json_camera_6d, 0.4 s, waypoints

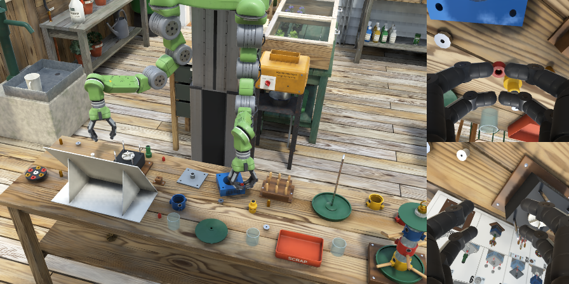R -507 -27 1922, 3 90 44, 96 -16 24, 54, tips 18 -35 146, 18 35 147, -18 35 146, -18 -35 146. L 126 195 1770, 3 91 41, 98 -11 19, 11, tips 18 14 131, 18 -13 131, -18 -8 129, -18 9 130. Base. Camera 1270, 1 -81 -58
{"right": {"position": [-0.507, -0.027, 1.922], "rotation": [-0.288, -0.416, 0.862, 0.957, -0.157, 0.244], "gripper": 0.054, "thumb": [0.018, -0.035, 0.146], "index": [0.018, 0.035, 0.147], "middle": [-0.018, 0.035, 0.146], "ring": [-0.018, -0.035, 0.146]}, "left": {"position": [0.126, 0.195, 1.770], "rotation": [-0.219, -0.397, 0.892, 0.975, -0.114, 0.189], "gripper": 0.011, "thumb": [0.018, 0.014, 0.131], "index": [0.018, -0.013, 0.131], "middle": [-0.018, -0.008, 0.129], "ring": [-0.018, 0.009, 0.130]}, "base": [0.000, 0.000, 0.000]}

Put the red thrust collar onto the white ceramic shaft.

{"right": {"position": [-0.505, -0.027, 1.920], "rotation": [-0.274, -0.418, 0.866, 0.961, -0.150, 0.231], "gripper": 0.054, "thumb": [0.018, -0.035, 0.146], "index": [0.018, 0.035, 0.147], "middle": [-0.018, 0.035, 0.146], "ring": [-0.018, -0.035, 0.146]}, "left": {"position": [0.128, 0.196, 1.770], "rotation": [-0.215, -0.395, 0.893, 0.976, -0.115, 0.184], "gripper": 0.000, "thumb": [0.018, 0.012, 0.130], "index": [0.018, -0.009, 0.129], "middle": [-0.018, -0.009, 0.129], "ring": [-0.018, 0.008, 0.129]}, "base": [-0.005, -0.029, 0.000]}
